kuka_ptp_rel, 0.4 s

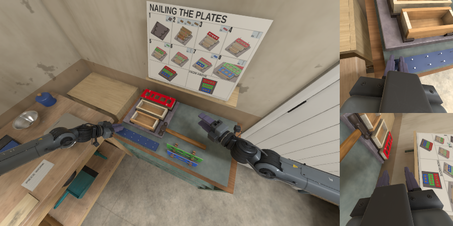R joints 88 63 -120 126 17 -19 -16, 520 -106 231, 70 67 -26, 18 18 97, 45. L joints 59 81 -93 105 -15 1 70, 500 367 51, 57 -42 -71, -60 -80 0, 14. Torso joints 389. Base. Head 8 58. Camera 228 10 728, 53 7 -85, 14 -99 0

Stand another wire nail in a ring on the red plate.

L: PTP_REL {A1 -0.08, A2 -0.23, A3 -0.02, A4 -0.11, A5 0.00, A6 -0.14, A7 0.16}
L: GRIP(0.2)
